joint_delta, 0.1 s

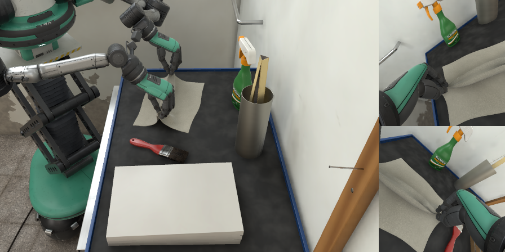R joints 88 15 -81 77 -117 59 -159, 600 78 54, 6 -2 -100, 74 67 3, 0, tips 16 37 125, 23 50 125, 4 48 125, -13 47 122, -28 49 109. L joints 42 48 -36 130 22 -115 86, 465 243 54, 10 -1 -100, -71 -71 -6, 0, tips 15 -40 125, 24 -50 126, 3 -49 125, -12 -47 122, -27 -49 110. Torso joints 240. Camera 1230 -458 761, -51 53 -68, 72 70 0

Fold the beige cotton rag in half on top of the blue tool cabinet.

R500500500501500500501501t501518494i497489496m500496498r500501500l500500500 L488515489514491525484500t501482493i497511495m501505498r500499500l499499500
